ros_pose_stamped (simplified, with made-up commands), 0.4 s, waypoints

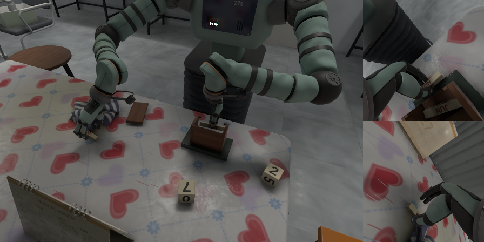R 606 -272 38, -5 -23 -97, 98 -19 0, 40, tips 12 13 105, 18 66 105, 3 66 106. L 426 71 51, 42 5 -91, 90 10 42, 10, tips 13 -29 104, 18 -51 106, 3 -52 105. Base. Camera 963 171 530, -70 -28 -66, -39 92 3
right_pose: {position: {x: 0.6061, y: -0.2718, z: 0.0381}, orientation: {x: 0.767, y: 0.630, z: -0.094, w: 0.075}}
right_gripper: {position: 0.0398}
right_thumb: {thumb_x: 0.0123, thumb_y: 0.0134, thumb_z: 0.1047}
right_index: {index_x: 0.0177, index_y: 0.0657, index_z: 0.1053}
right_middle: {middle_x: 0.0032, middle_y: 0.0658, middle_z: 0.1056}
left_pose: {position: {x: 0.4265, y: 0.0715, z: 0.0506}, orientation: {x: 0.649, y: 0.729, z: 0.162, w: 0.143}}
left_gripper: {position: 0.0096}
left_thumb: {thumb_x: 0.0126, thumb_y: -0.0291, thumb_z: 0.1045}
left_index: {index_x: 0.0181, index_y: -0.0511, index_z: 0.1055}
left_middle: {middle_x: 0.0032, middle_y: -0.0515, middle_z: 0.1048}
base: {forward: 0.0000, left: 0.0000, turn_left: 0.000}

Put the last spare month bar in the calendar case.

right_pose: {position: {x: 0.6061, y: -0.2721, z: 0.0382}, orientation: {x: 0.767, y: 0.630, z: -0.094, w: 0.075}}
right_gripper: {position: 0.0397}
right_thumb: {thumb_x: 0.0124, thumb_y: 0.0131, thumb_z: 0.1047}
right_index: {index_x: 0.0177, index_y: 0.0652, index_z: 0.1055}
right_middle: {middle_x: 0.0033, middle_y: 0.0656, middle_z: 0.1057}
left_pose: {position: {x: 0.4345, y: 0.0719, z: 0.0479}, orientation: {x: 0.647, y: 0.733, z: 0.159, w: 0.140}}
left_gripper: {position: 0.0000}
left_thumb: {thumb_x: 0.0136, thumb_y: -0.0401, thumb_z: 0.1006}
left_index: {index_x: 0.0176, index_y: -0.0439, index_z: 0.1033}
left_middle: {middle_x: 0.0035, middle_y: -0.0489, middle_z: 0.1040}
base: {forward: -0.0001, left: 0.0000, turn_left: 0.000}
